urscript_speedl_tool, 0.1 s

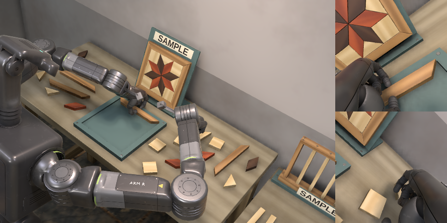R 176 1021 1000, -3 100 2, 49 0 87, 33, tips 15 14 109, 16 80 111, 6 44 74, -10 40 66, -21 39 59. L -13 1055 1151, 5 100 -4, -63 0 -78, 9, tips 17 -30 107, 18 -64 108, 6 -45 63, -10 -42 56, -22 -42 51. Base. Camera 1074, 7 67 74, 99 -10 0

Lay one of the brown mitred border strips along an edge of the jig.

speedl(in_tool([0.012, 0.004, 0.014, 0.00, 0.00, 0.00]), a=5) # right
rq_move(166) # right
set_thumb([0.000, 0.000, 0.000]) # right
set_index([0.000, 0.000, 0.000]) # right
set_middle([0.000, 0.000, 0.000]) # right
set_ring([0.000, 0.000, 0.000]) # right
set_little([0.000, 0.000, 0.000]) # right
speedl(in_tool([0.000, 0.000, 0.000, 0.00, 0.00, 0.00]), a=5) # left
rq_move(255) # left
set_thumb([-0.007, 0.029, 0.020]) # left
set_index([-0.001, -0.017, 0.015]) # left
set_middle([0.000, 0.000, 0.000]) # left
set_ring([-0.003, -0.012, 0.000]) # left
set_little([0.000, 0.000, 0.000]) # left
set_base([0.000, 0.000, 0.00])
